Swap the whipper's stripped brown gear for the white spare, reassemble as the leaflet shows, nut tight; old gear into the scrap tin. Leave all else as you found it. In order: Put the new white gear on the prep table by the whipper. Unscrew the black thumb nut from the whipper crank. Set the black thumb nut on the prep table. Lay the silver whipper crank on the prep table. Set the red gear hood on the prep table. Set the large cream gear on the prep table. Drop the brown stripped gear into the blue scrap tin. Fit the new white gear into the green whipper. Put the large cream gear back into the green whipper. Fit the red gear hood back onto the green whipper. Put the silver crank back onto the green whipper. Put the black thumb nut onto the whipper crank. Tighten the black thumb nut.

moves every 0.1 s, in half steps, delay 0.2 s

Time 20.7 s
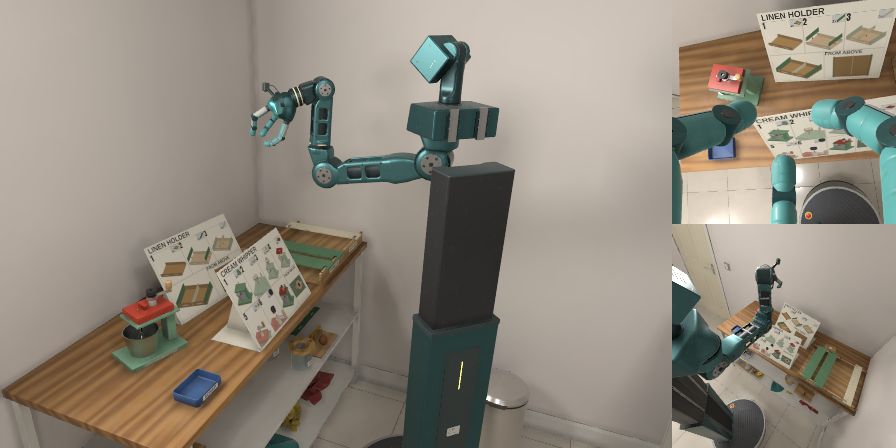C522 R447590656440579514573547550044t500470652i526515653m474515653e500619651

B568497447
B568497447
B567497447
B564497450
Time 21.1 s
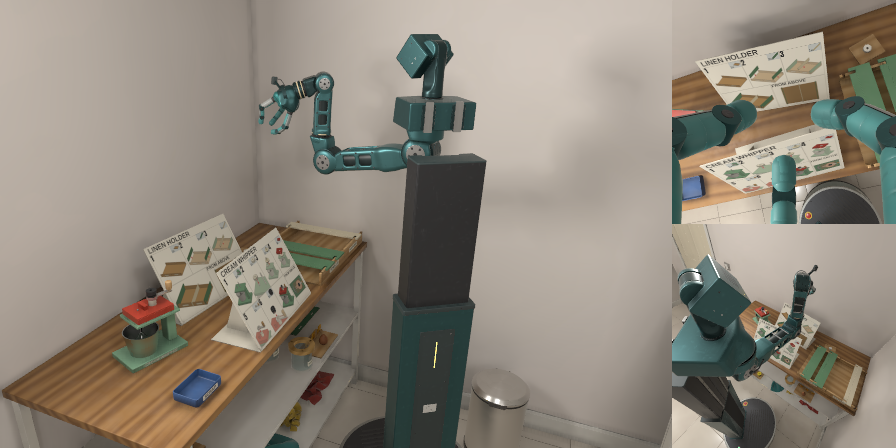C522 R448591705443579523580547538044t500470652i526515653m474515653e500619690

B559497454
B552498459
B544498466
B535499473
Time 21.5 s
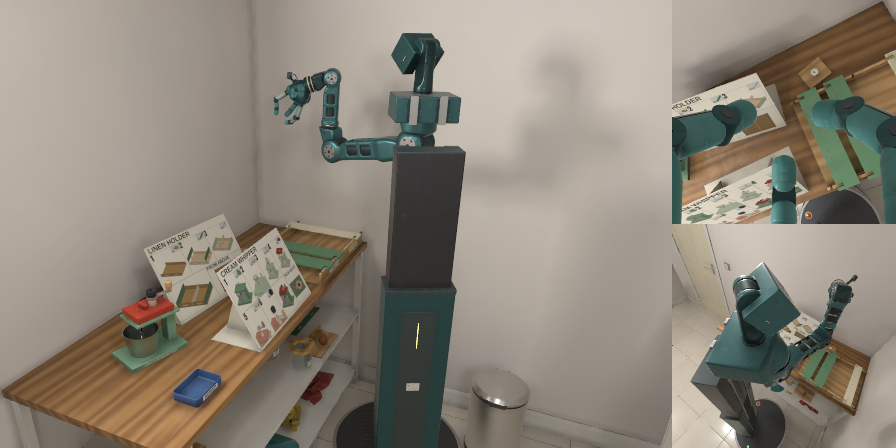C522 R456591750447579531584547525044t500470652i526515653m474515653e506619729

B526499481
R499498488 B516499489
R497498488
B501499506
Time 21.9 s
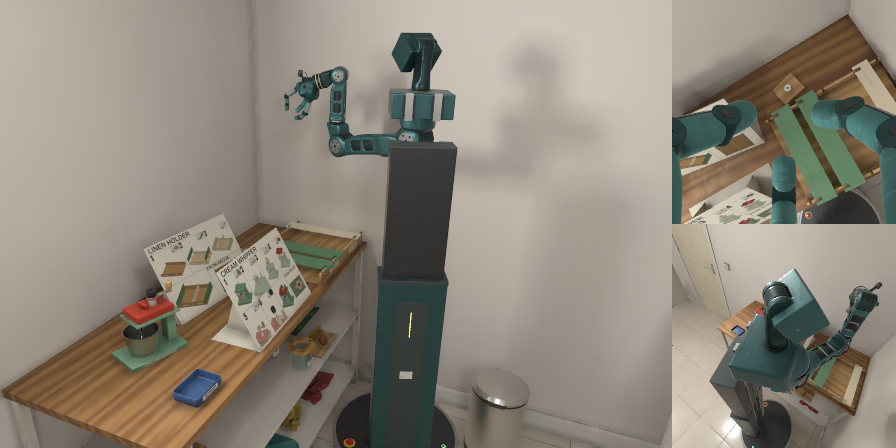C522 R463591773449579534586547519044t500470652i526515653m474515653e512619750

B501499516
B503499526
B504499535
R499502506 B505500543
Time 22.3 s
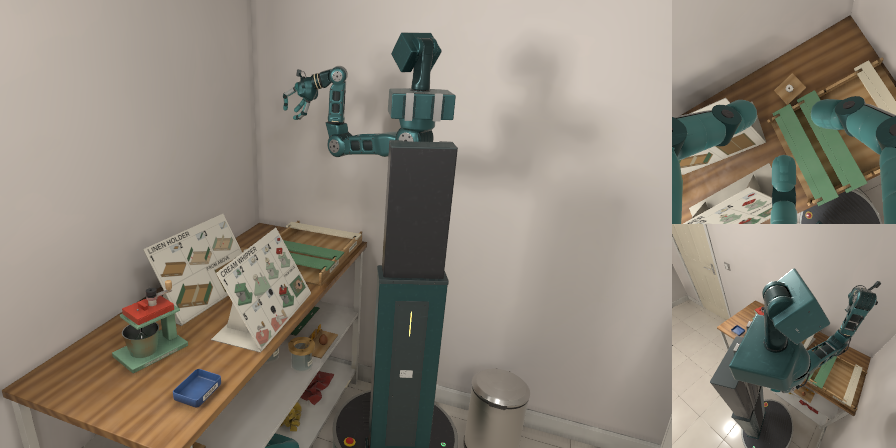C522 R461590769448579534586547521044t500470652i526515653m474515653e511619751

B507500551
B508500559
B508500565
R498500496 B509500571
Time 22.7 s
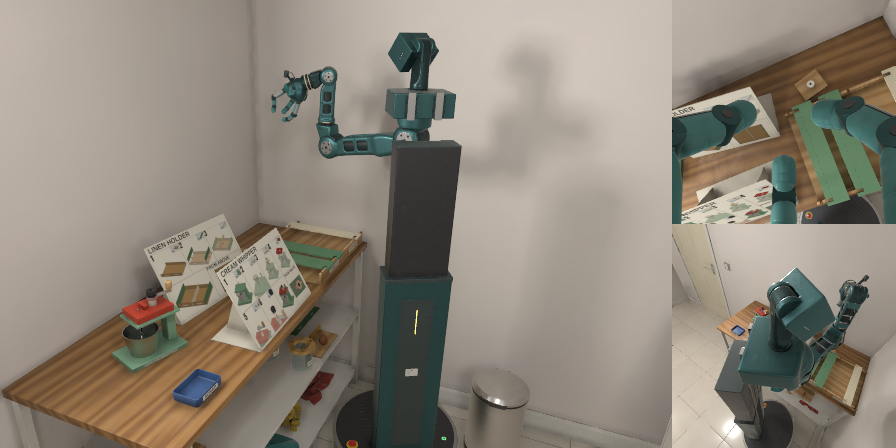C522 R449591757444579526582547532044t500470652i526515653m474515653e502619745

B510500575
R500500500 B510500579
B510500582
B511500584
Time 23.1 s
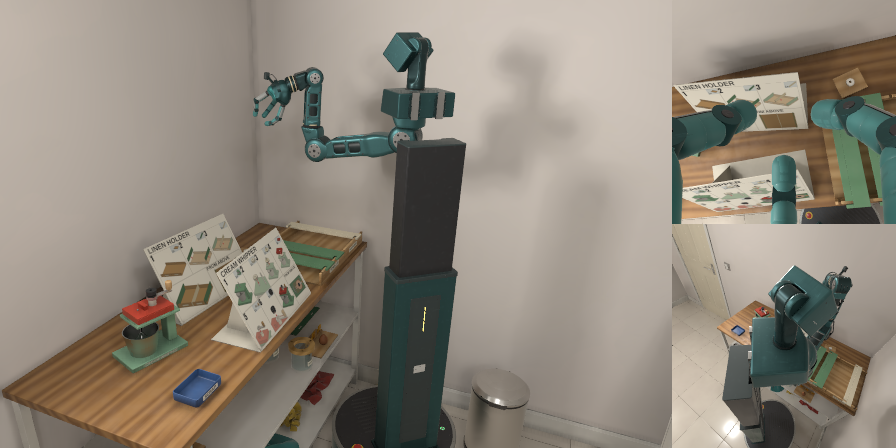C522 R435591732440579514573547549044t500470652i526515653m474515653e489619733

B511500585
B511500585
B510500583
B510500580
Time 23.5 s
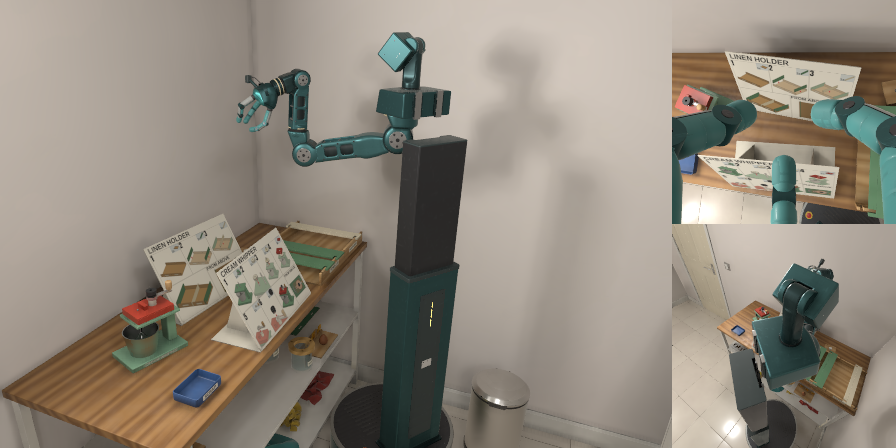C522 R425591701438579499559547565044t500470652i526515653m474515653e478619715

B510500575
B509500570
B508500564
B507500556
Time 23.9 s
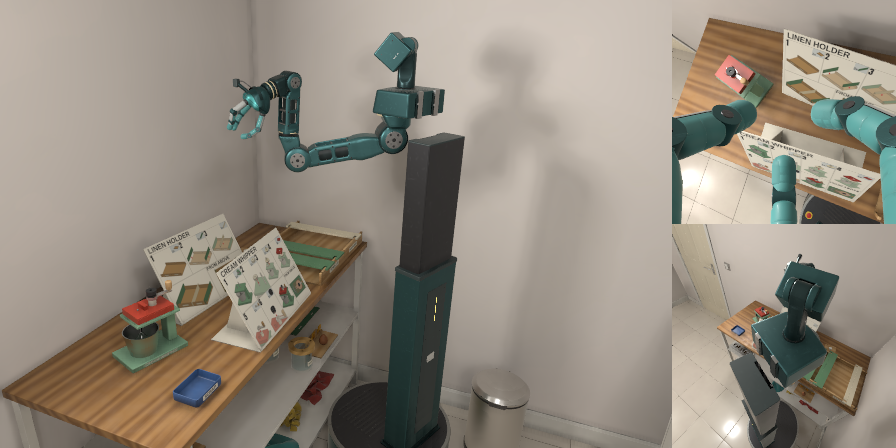C522 R423591671440579485543547577044t500470652i526515653m474515653e471619696

B507500548
R500498502 B506500540
B504500531
R500500504 B503500521
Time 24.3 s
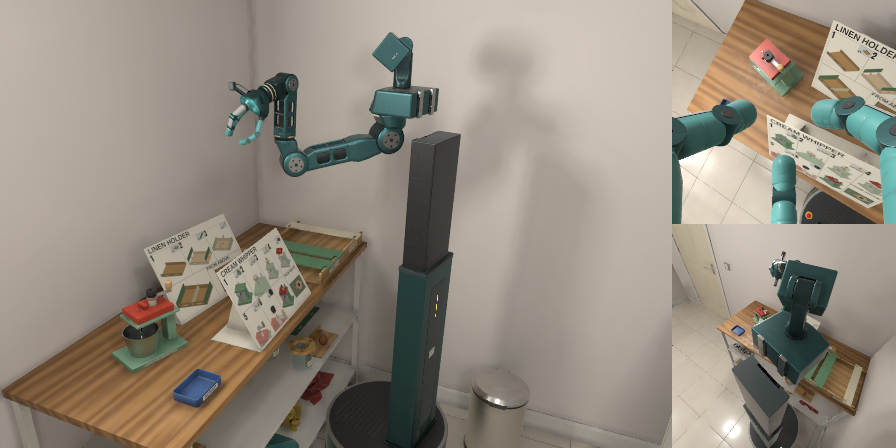C522 R425591650443579476531547583044t500470652i526515653m474515653e469619681

B502500510
R500500504
hold
hold
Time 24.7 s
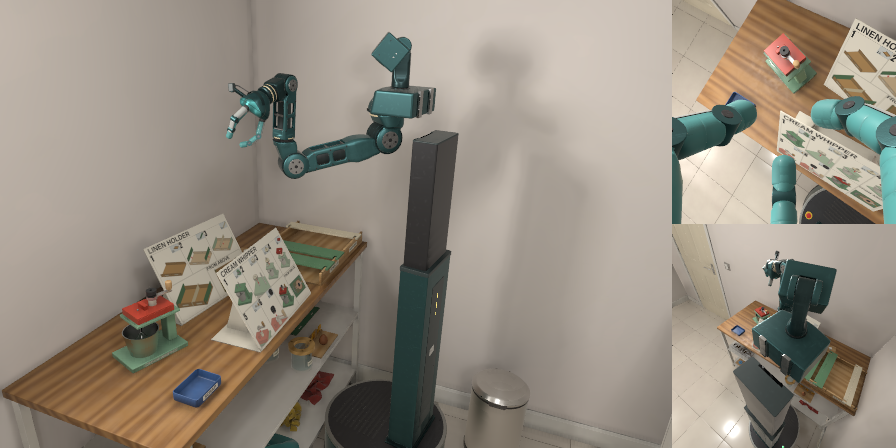C522 R427591643445579473526547584044t500470652i526515653m474515653e469619675

hold
hold
hold
hold
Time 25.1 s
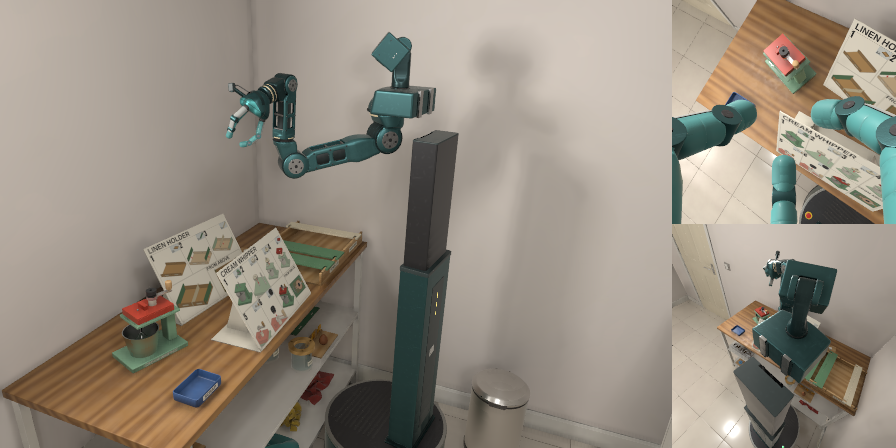C522 R427590644445579473526547584044t500470652i526515653m474515653e469619676

R500504500
R500510500e500510500
R500518502e500518500
R500524500e500524500
R500530500e500530500
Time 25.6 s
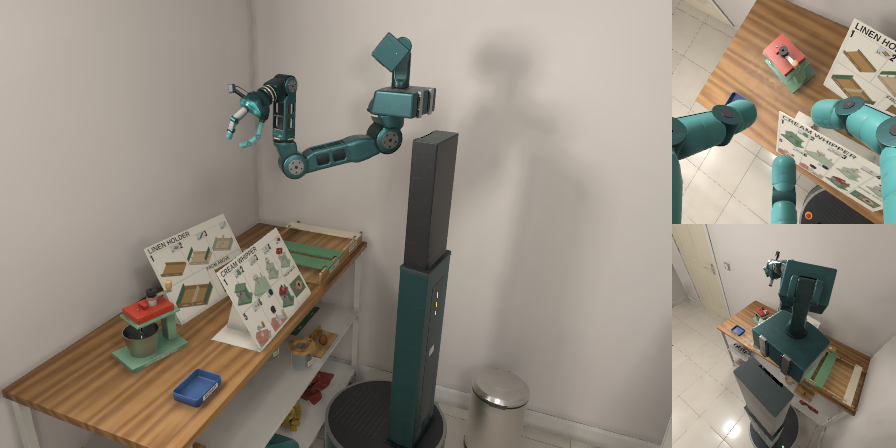C522 R427592644445579473526547584044t500470652i526515653m474515653e469620676

R500538500e500538500
R500544500e500544500
R500550500e502550500
R502546500e502546500
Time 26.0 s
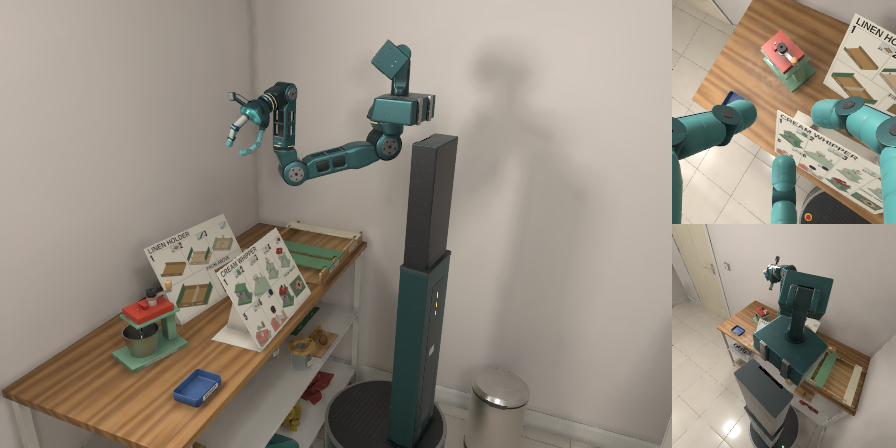C522 R427598644445579473526547584044t500470652i526515653m474515653e469627676

R502538500e500540500
R500540500e500540500
R500542500e500542500
R500542500e500542500
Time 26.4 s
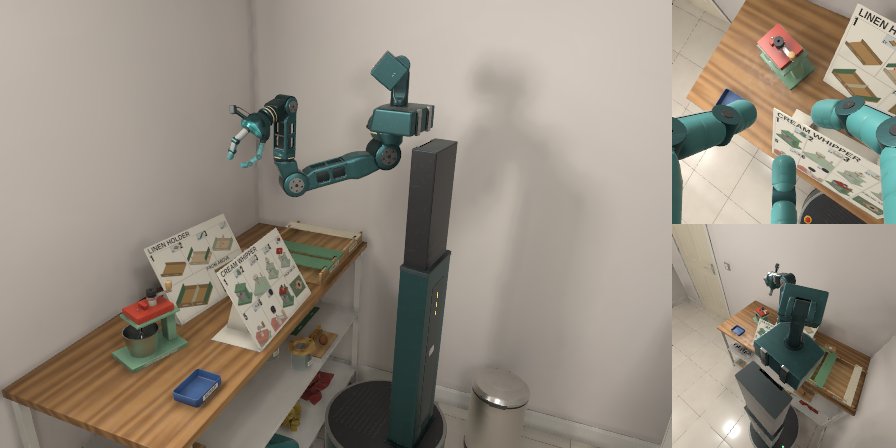C522 R427608644444579473526547584044t500470652i526515653m474515653e469637676

R500542500e500542500
R500540502e500540500
R500538502e500538502
R500534502e500534500
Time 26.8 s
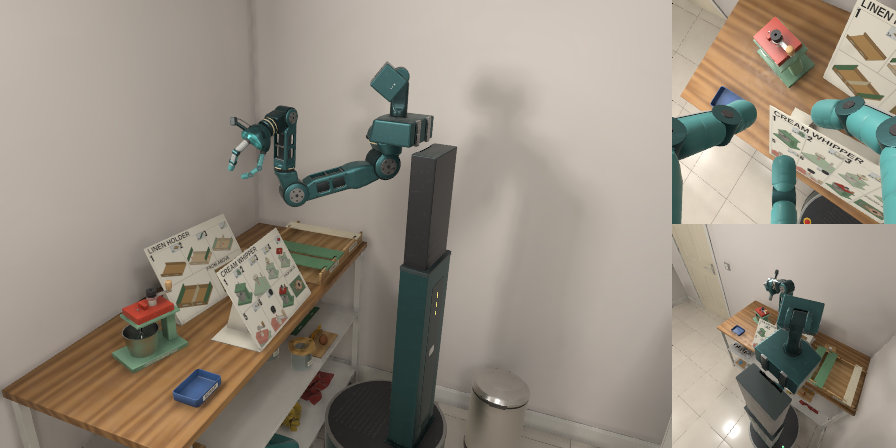C522 R427617644445579473526547584044t500470652i526515653m474515653e469646676

R500534500e500534500
R500534500e500534500
R500532500e500532500
R500532500e500532500
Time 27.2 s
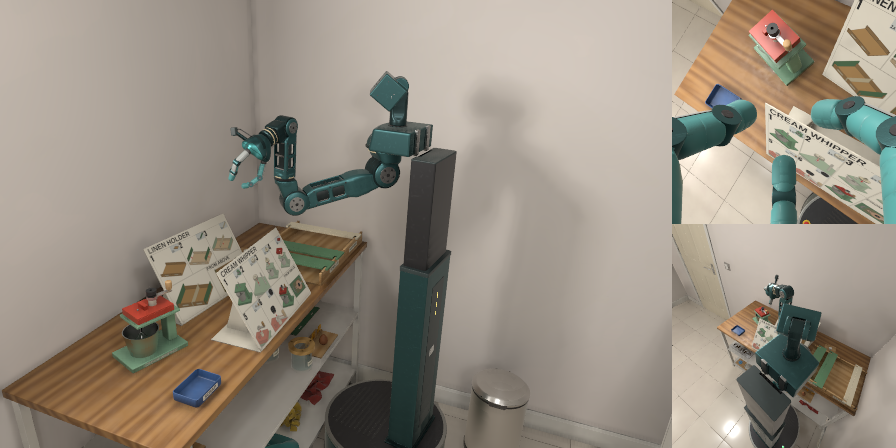C522 R427625644445579473526547584044t500470652i526515653m474515653e469654676

R500530500e498532500
R500538500e500538500
R502538500e500538500
R500536500e500538500
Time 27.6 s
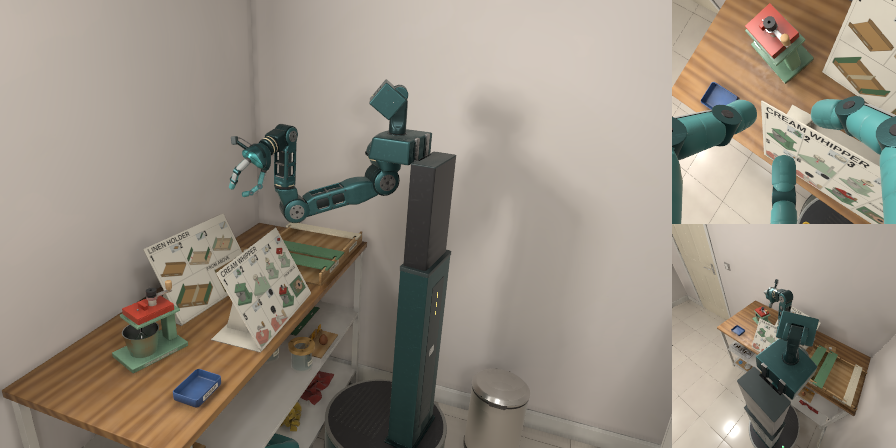C522 R427632644445579473526547584044t500470652i526515653m474515653e469661676

R500538500e500538500
R500538500e500540500
R500538502e500538500
R500538502e500538500
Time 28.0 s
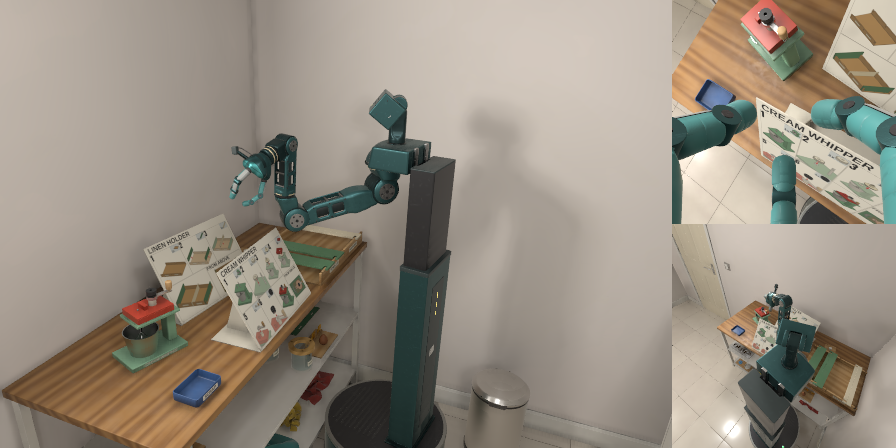C522 R427641644445579473526547584044t500470652i526515653m474515653e469669676

R500538500e500538500
R500538500e500538500
R500536500e500536500
R500536500e500536500
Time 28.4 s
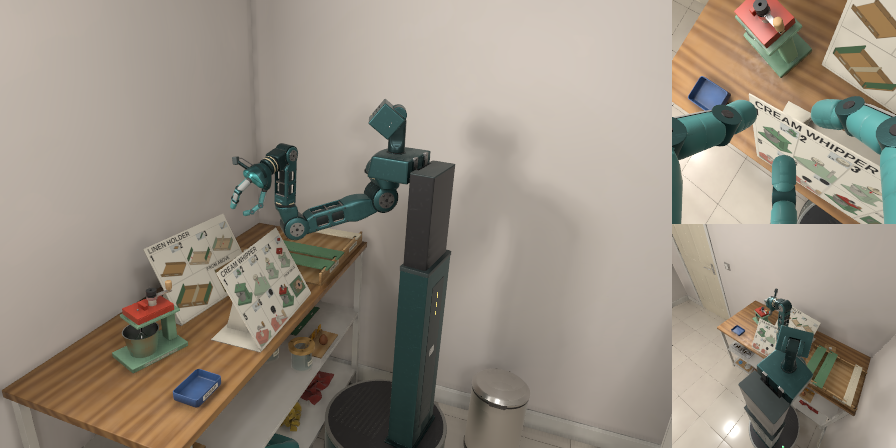C522 R427649644445579473526547584044t500470652i526515653m474515653e469677676

R502538500e500538500
R502540500e500540500
R500538500e500538500
R500536500e500536500
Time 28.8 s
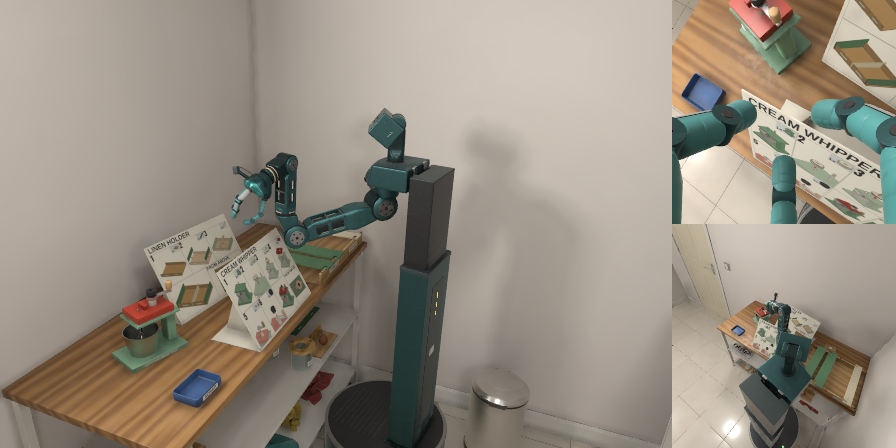C522 R427657644445579473526547584044t500470652i526515653m474515653e469685676

R500534500e500536500
R500534500e500534500
R500534500e500534500
R500534500e498534500
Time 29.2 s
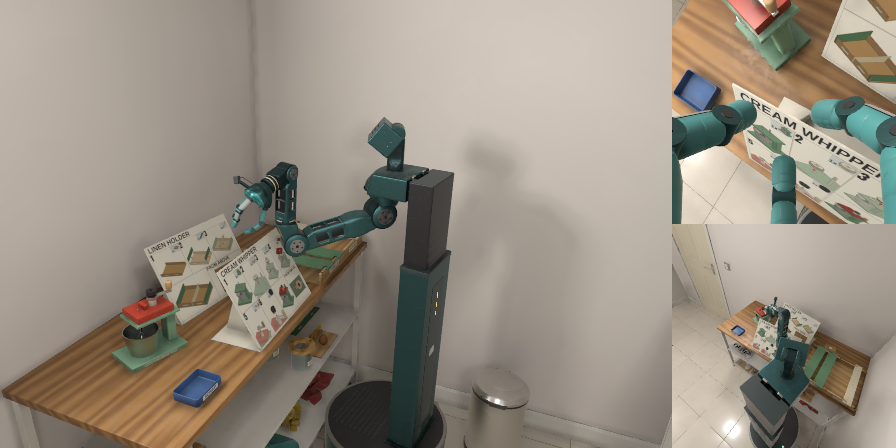C522 R427665644445579473526547584044t500470652i526515653m474515653e469693676

R500536502e498536500
R500536502e498536500
R500530500e498530500
R500522500e498524498
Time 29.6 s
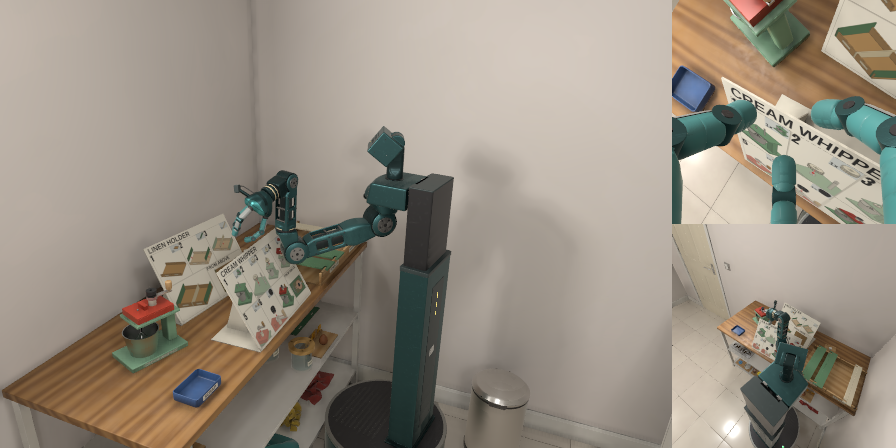C522 R427673644445579473526547584044t500470652i526515653m474515653e469701676

R500516500
R500510500
hold
hold
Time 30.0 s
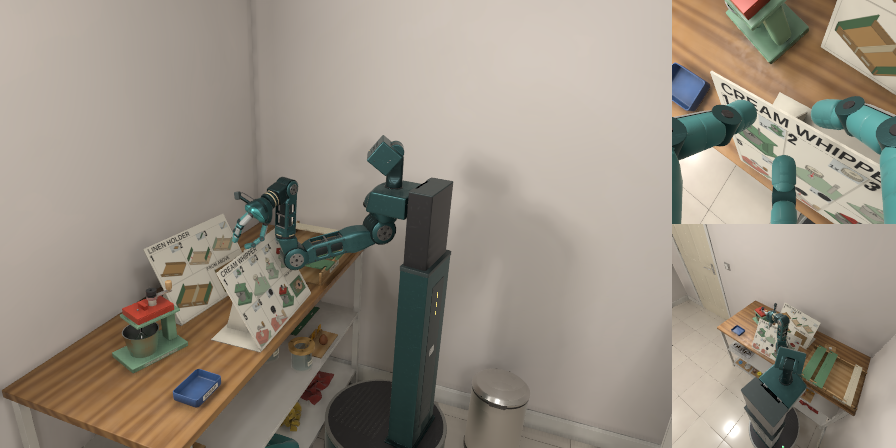C522 R427678644445579473526547584044t500470652i526515653m474515653e469706676

hold
R499488512500502498500
R496472524500504498500
R493454541498508496500
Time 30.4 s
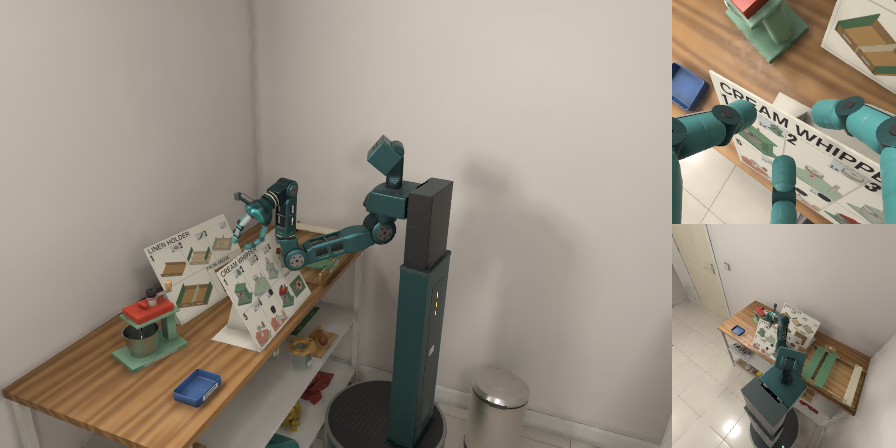C522 R427678644445579473526547584044t500470652i526515653m474515653e469707676

R492442553498510496500
R491430563498512494500
R489426569498514494500
R488432579498514494500
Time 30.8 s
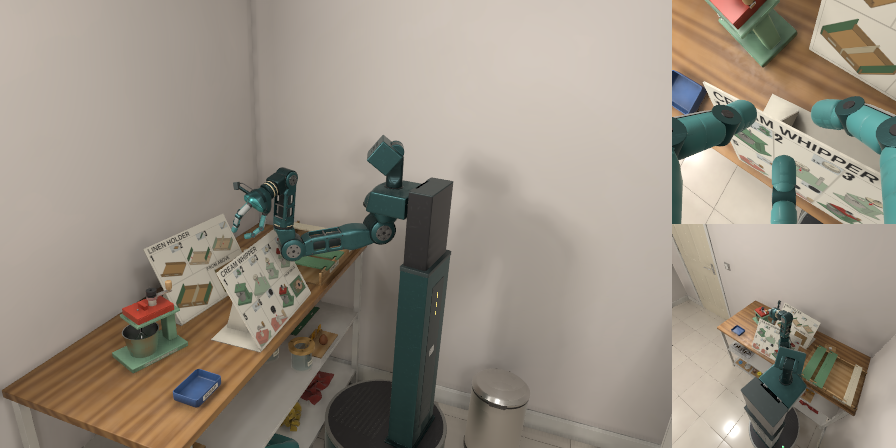C522 R425669652445580475531547582044t500470652i526515653m474515653e466697681

R484446587497514492500
R483466596495518490500
R482484602495522490500
R482494604495522490500
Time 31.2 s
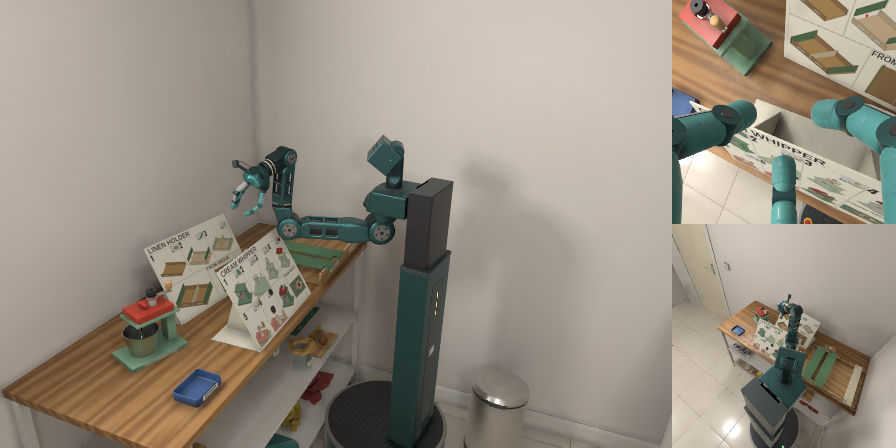C522 R423655668447582479542547578044t500470652i526515653m474515653e463682694

R482498602497520490500
R482500604497520492500
R482500604497522492500
R482500606495522490500
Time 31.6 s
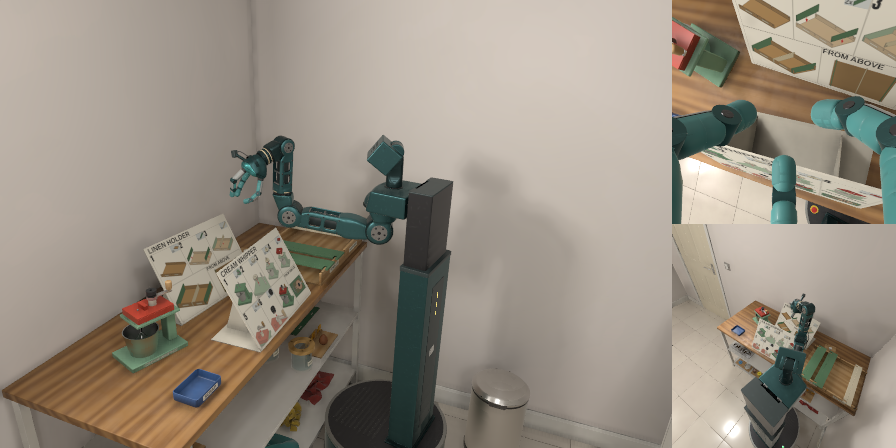C522 R419653690451586484557545568044t500470652i526515653m474515653e464677711

R482500604495520490500
R482498604497520490500
R482500604497520490500
R482500604497520492500
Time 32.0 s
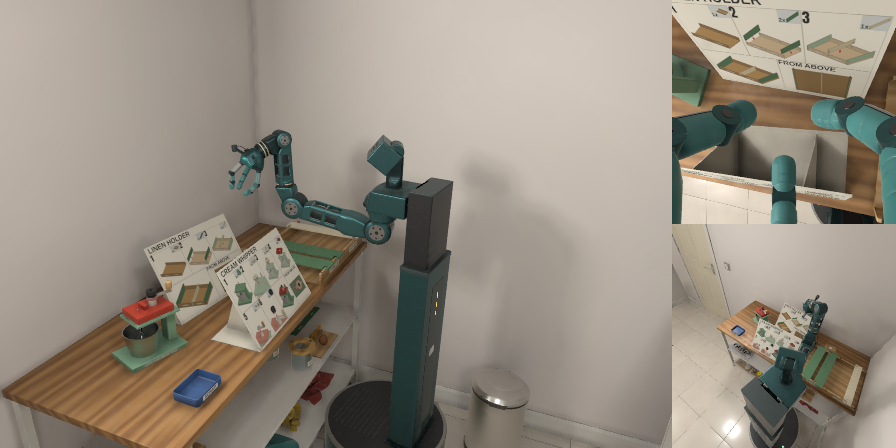C522 R415653713455589489570543557044t500470652i526515653m474515653e467674726

R482502604497522492500
R483516600497522492500
R483536594497520492500
R484560579498516494500
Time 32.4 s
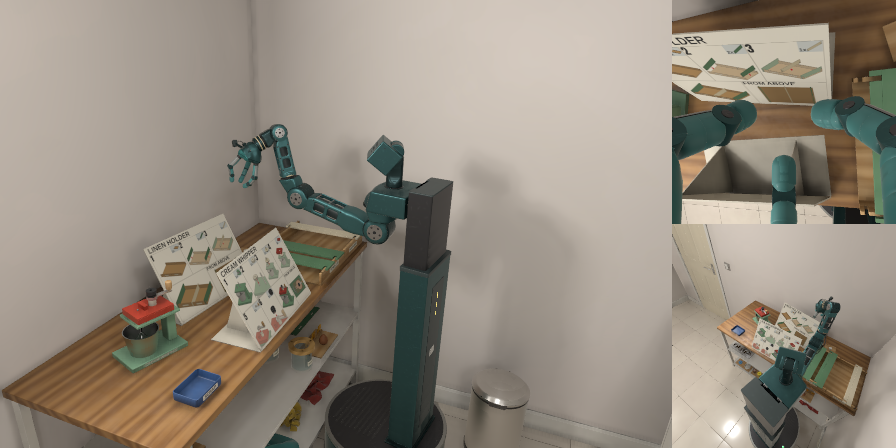C522 R411653736461592493581538545044t500470652i526515653m474515653e472668737

R487578565500512494500
R490590553500510496500
R492592549498510496500
R491594547498510496500
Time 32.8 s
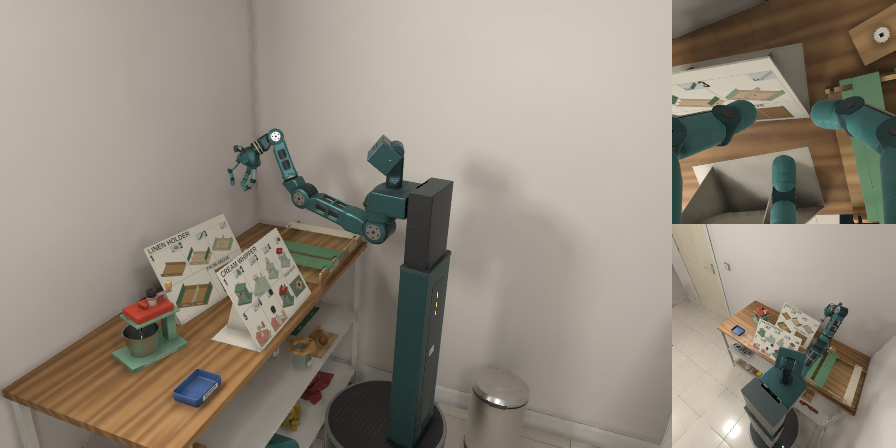C522 R408665753465594495588534534044t500470652i526515653m474515653e475673744

R492594549500510496500
R492594549500508496500
R492594549498508494500
R492594549498510494500
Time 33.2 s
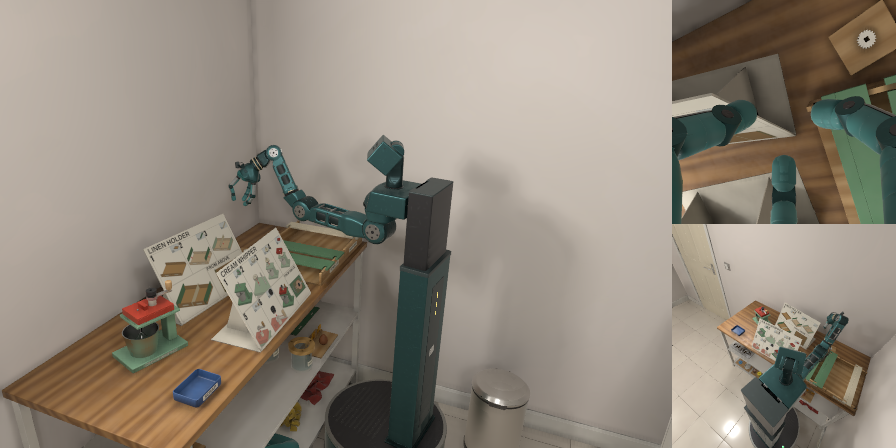C522 R406685764468595496591532527044t500470652i526515653m474515653e476688749

R492592549500510496500
R492592549500510496500
R492594549498510496500
R489594547498510496500
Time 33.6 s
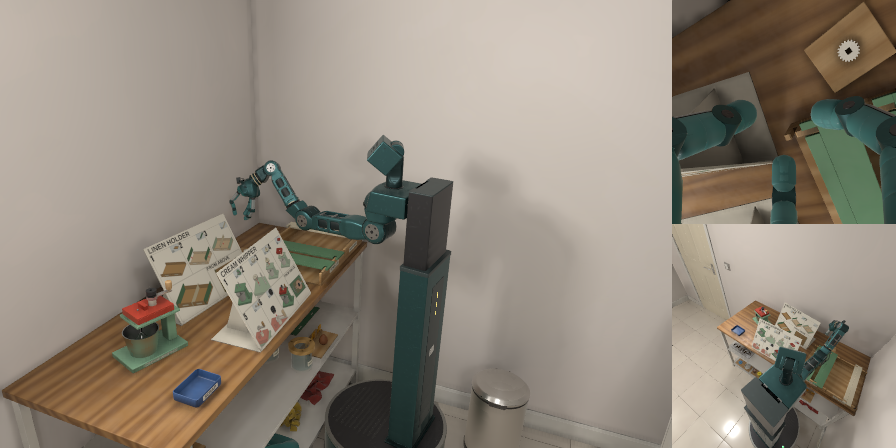C522 R405705774471596497594529520044t500470652i526515653m474515653e478699751

R492592549500510496500
R493586545500508496500
R493574539500506498500
R494558529500506498500
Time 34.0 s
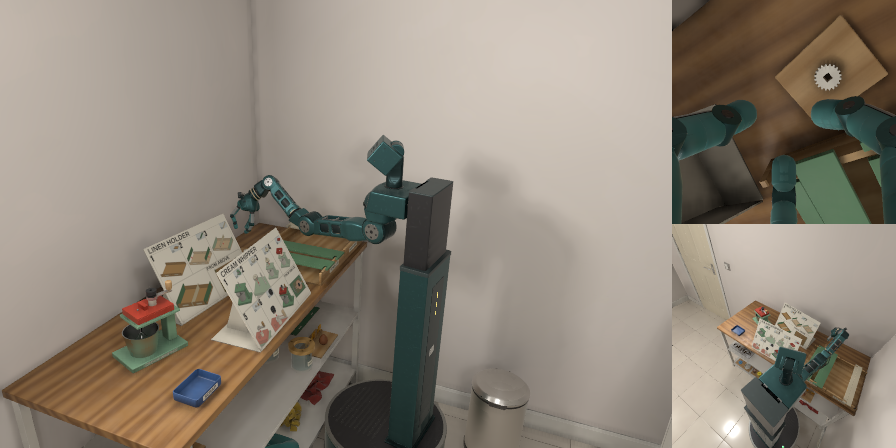C522 R403726785474597498596526513044t500470652i526515653m474515653e481705753

R497544516
R498522506
R500508502
hold
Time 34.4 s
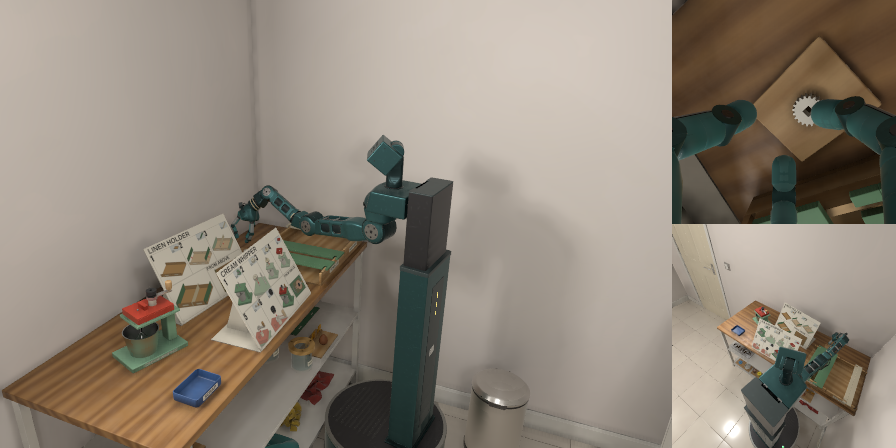C522 R402739791476597498597524509044t500470652i526515653m474515653e482706755

hold
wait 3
R500498498
hold
R498500498
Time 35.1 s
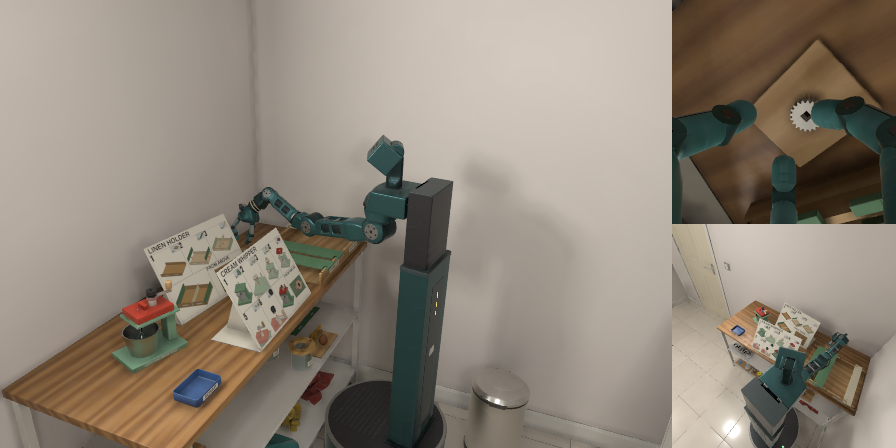C522 R402740791476597498597524509044t500470652i526515653m474515653e482706755

hold
R500500500
R502508500
R502522500
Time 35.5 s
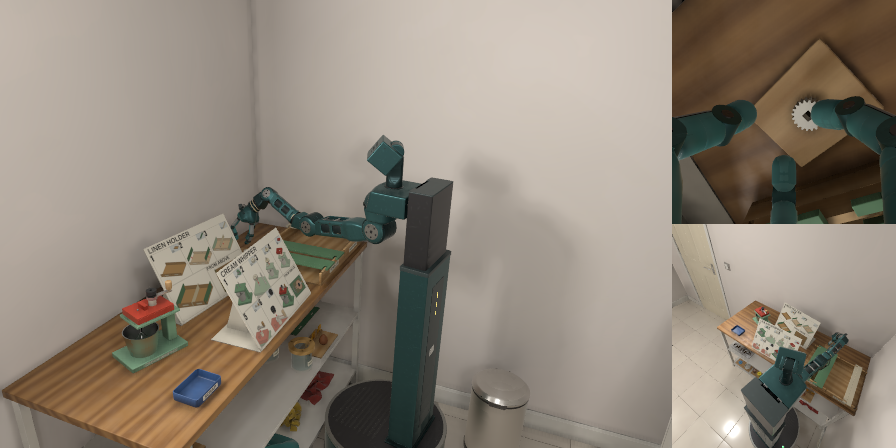C522 R401740791476597498597524509044t500470652i526515653m474515653e482706754

R502538500500498500500
R502548500500496500500
R502550498
R500542498500498500500
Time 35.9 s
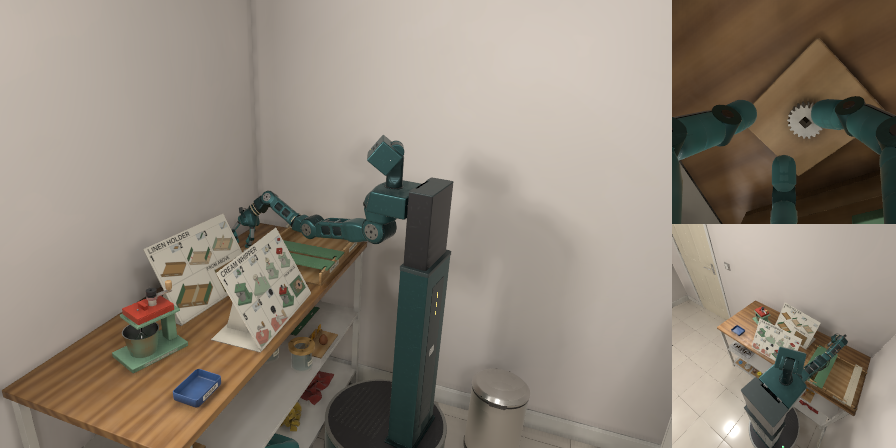C522 R402746791476597498597524510044t500470652i526515653m474515653e483709754

R500530498
R500512500
hold
Rt500503500i497498500m502499500
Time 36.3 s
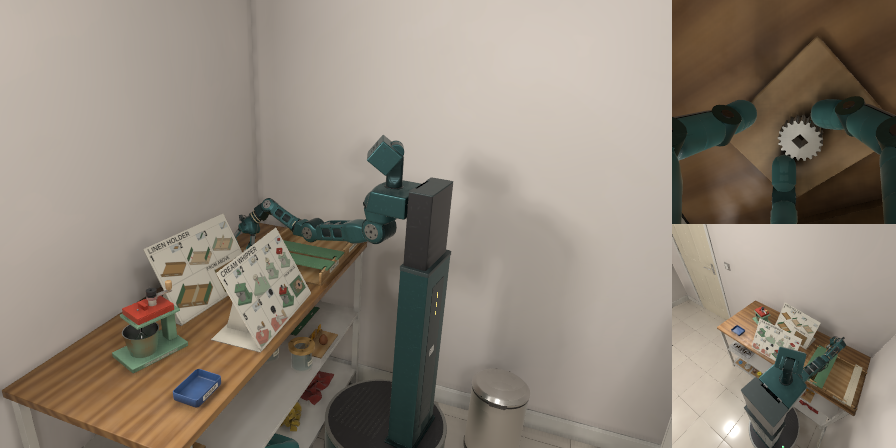C522 R402754791476597497596524511044t500470652i526515653m474515652e484712754

Rt500505500i495497500m504498500
hold
Rt500505500i495497500m504498500
R500500500t500505500i496498500m504498500
Rt500501500i498499500m501499500
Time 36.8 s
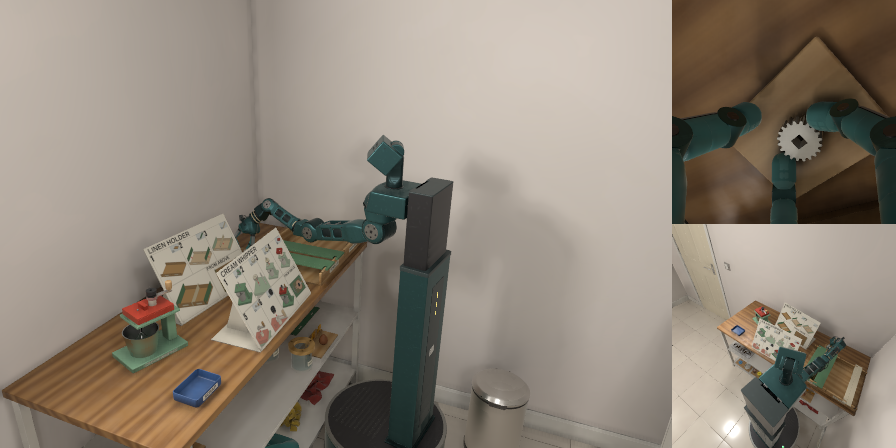C522 R402754791476597497596524511036t500474652i522513653m477513652e484713754

Rt500502499i495497498m505497498
Rt500504497i491495495m509495495
Rt500506497i489494494m511494495
Rt500505498
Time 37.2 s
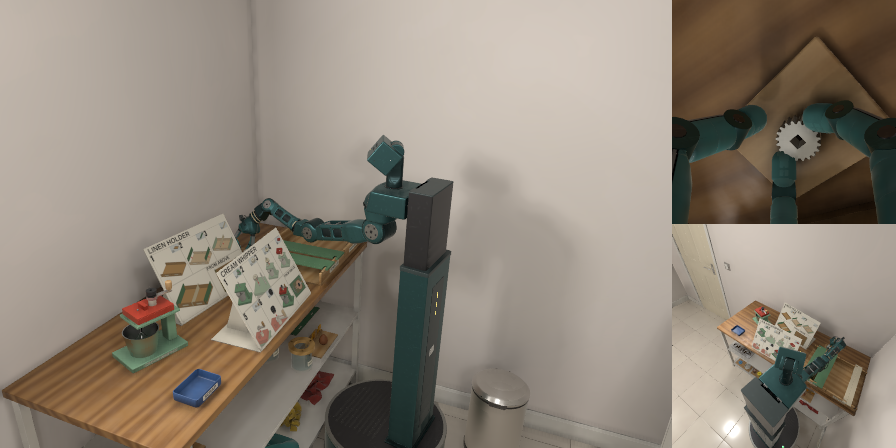C522 R402754791476597498596524511031t500477652i521512653m478513653e484713754

hold
Rt500501500
hold
hold
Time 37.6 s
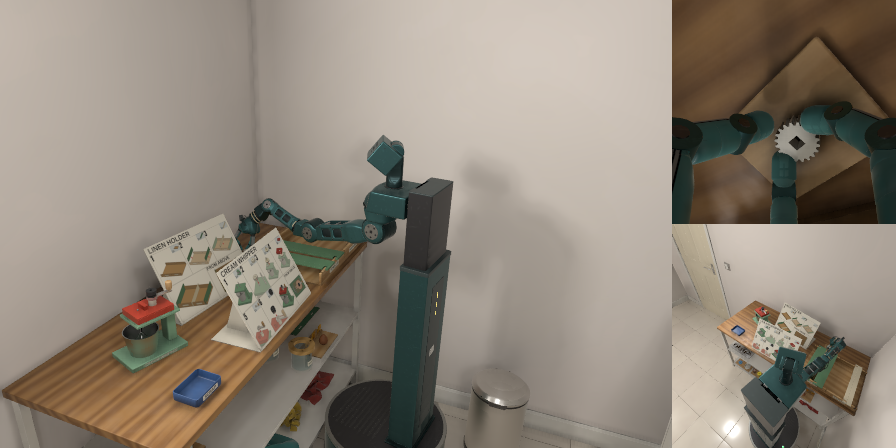C522 R402754791476597498596524511026t500484649i519511652m479512652e484713754

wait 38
R500498500
R500494500
R500484500e500486502
R500476500e500474500
R500468500e502466500
R502464498e502464500
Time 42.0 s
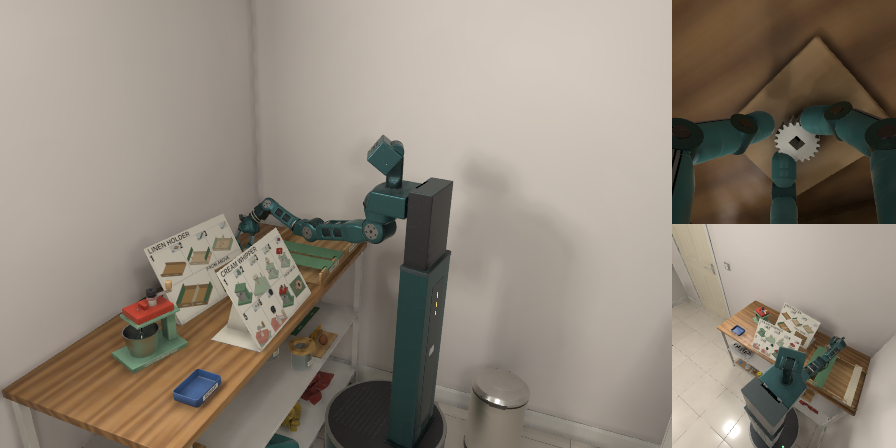C522 R402752791476597497596524511026t500484649i519511652m479512652e484712754

R500458500e500458500
R500452500e500454502
R500444500e500452502
R500446500e500452502
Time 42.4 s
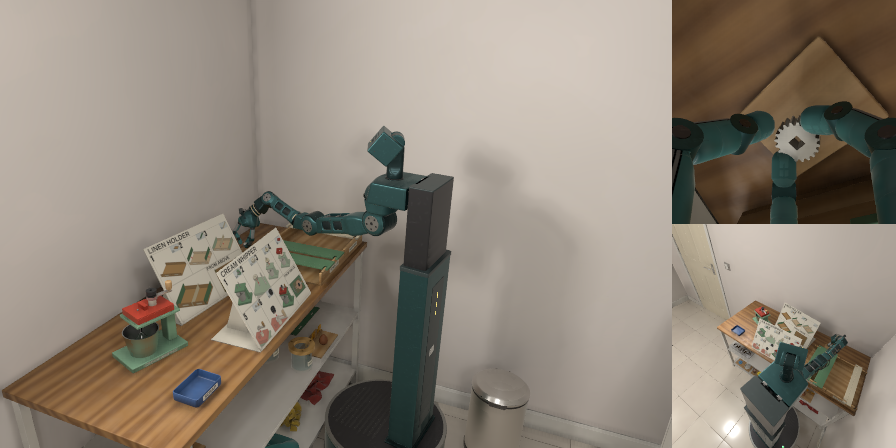C522 R402744791476597498596524511026t500484649i519511652m479512652e484703754

R500454500e500454502
R500456500e500456502
R500458500e500458502
R500460500e500458500
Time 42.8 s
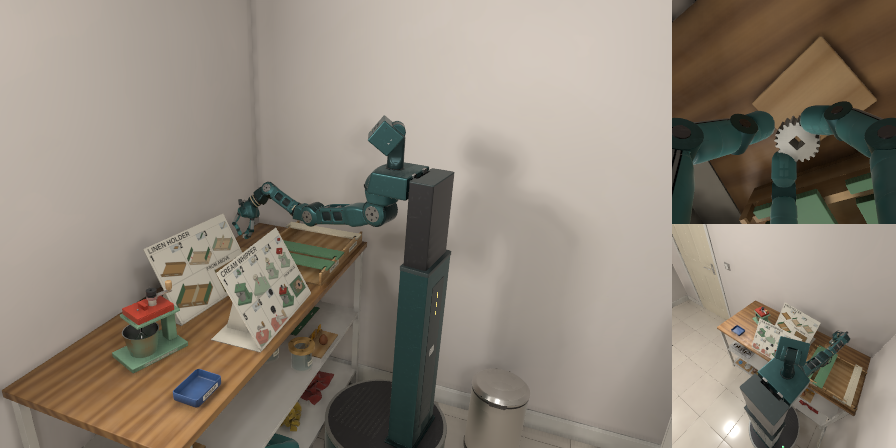C522 R402733791476597498596524511026t500484649i519511652m479512652e484693754

R500458500e500458500
R500458500e500460502
R500464500e500464500
R500466500e502464500
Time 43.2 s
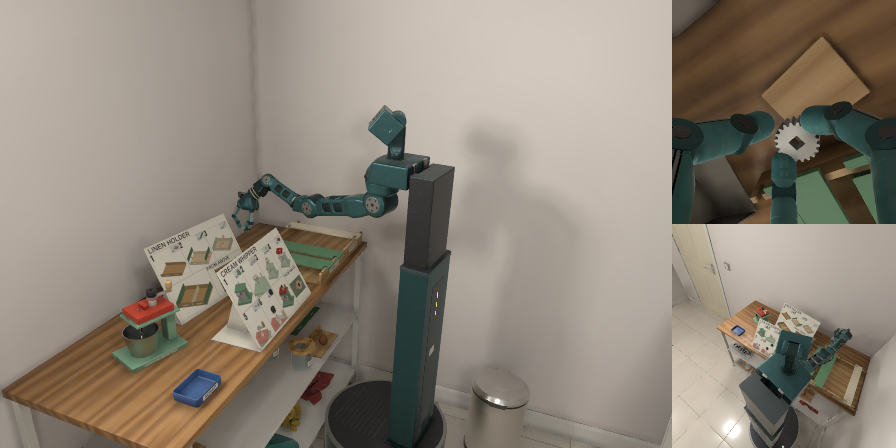C522 R402724791476597497596524511026t500484649i519511652m479512652e484684754

R500462500e502462500
R500460500e500460500
R500460500e500460500
R500460500e500462500
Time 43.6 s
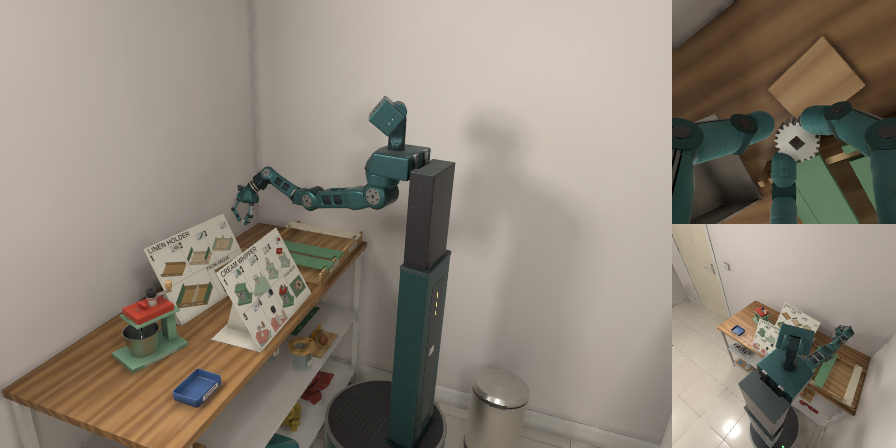C522 R402716791476597498596524511026t500484649i519511652m479512652e484676754

R500464500e502464500
R500462500e502462500
R500460498e500460500
R500460498e500460500
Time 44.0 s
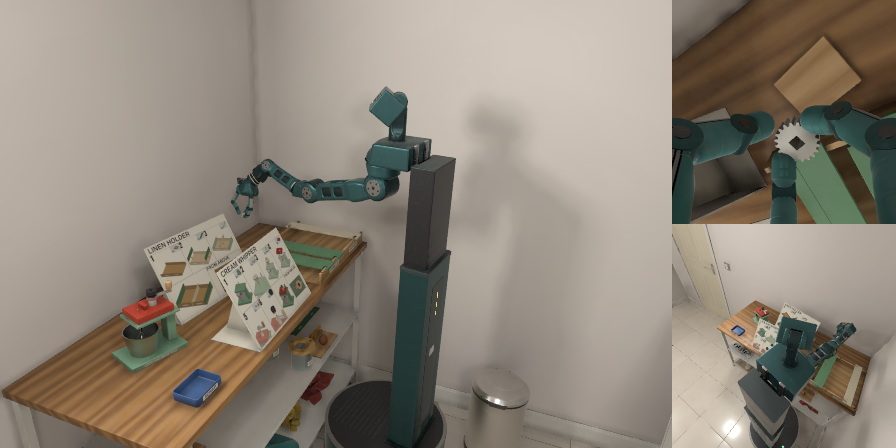C522 R402708791476597498596524511026t500484649i519511652m479512652e484668754

R502460500e500460502
R502458500e500458502
R500456500e500456502
R500458500e500456500
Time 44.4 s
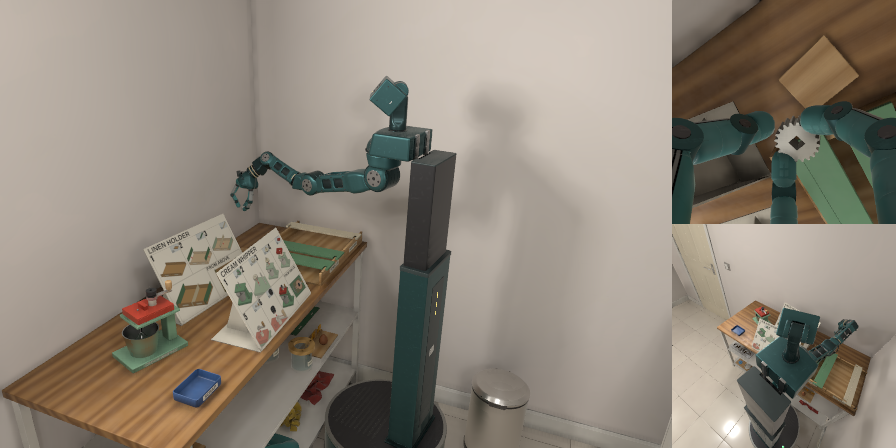C522 R402699791476597497596524511026t500484649i519511652m479512652e484659754

R500458500e500456502
R500456500e500456502
R500454500e500456502
R500456500e500456502
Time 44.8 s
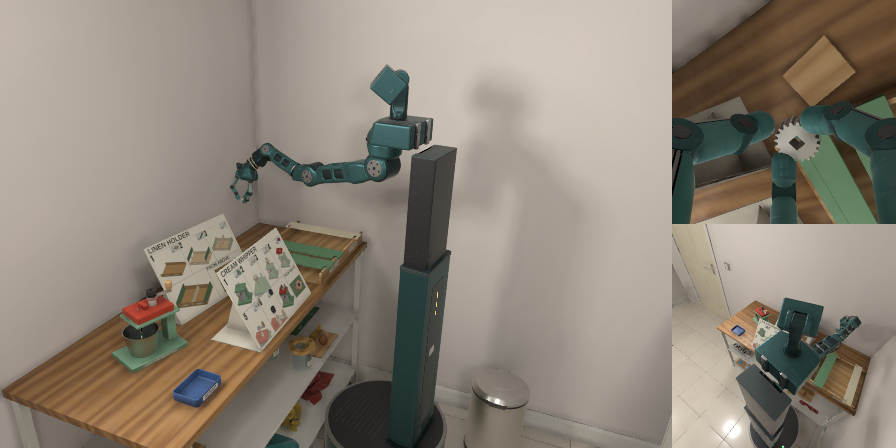C522 R402690791476597497596524511026t500484649i519511652m479512652e484650754

R500456500e500456502
R500460500e500458500
R500462500e500460500
R500468500e502462500
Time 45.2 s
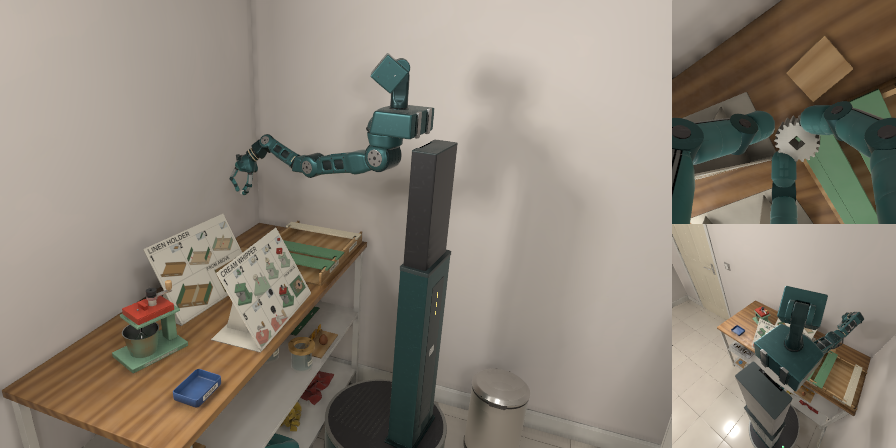C522 R402680791476597497596524511026t500484649i519511652m479512652e484640754

R500474500e502468500
R500482500e502478500
R500490500
hold
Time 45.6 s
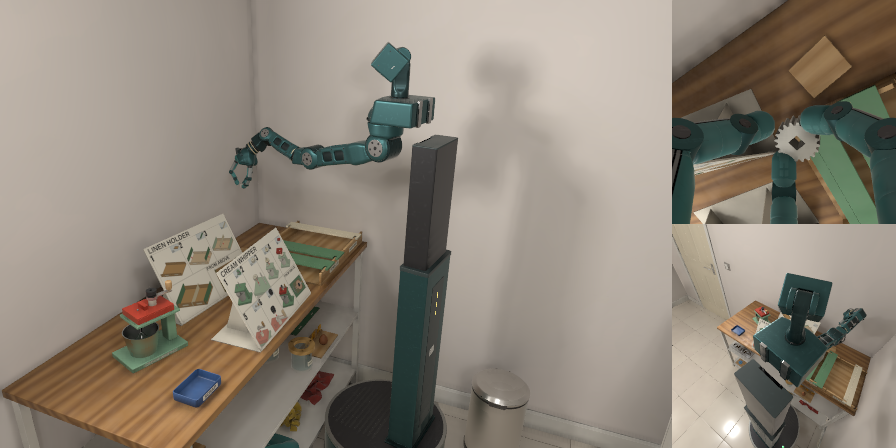C522 R402673791476597498596524511026t500484649i519511652m479512652e484632754

hold
R513500491502498502500
R531502482504498504500
R550506470506500504500
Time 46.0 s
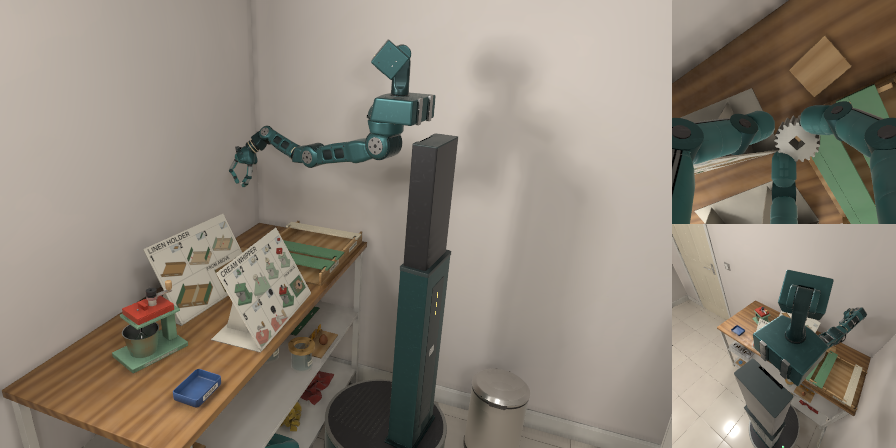C522 R402672791476597497596524511026t500484649i519511652m479512652e484631754

R565506463506500506500
R579508452508500505500
R586510447510500505500
R590510445510500505500
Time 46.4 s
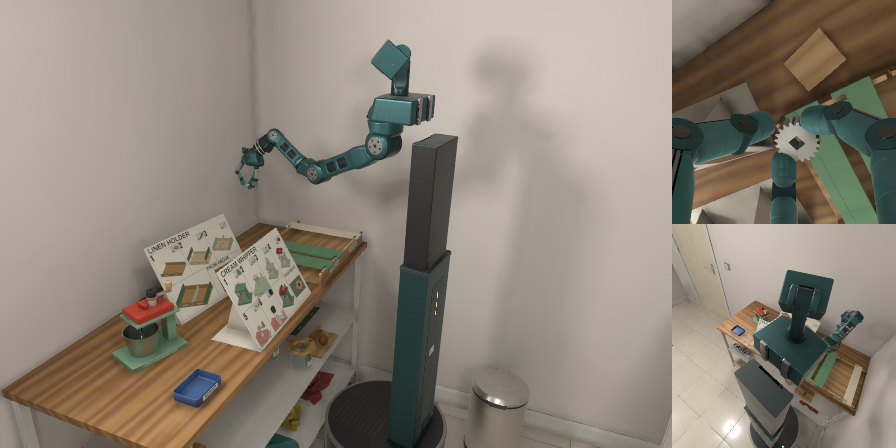C522 R411673785473596502595527513026t500484649i519511652m479512652e491650749

R590510447510500505500
R590512447510500505500
R590512447510500505500
R590510447510500505500
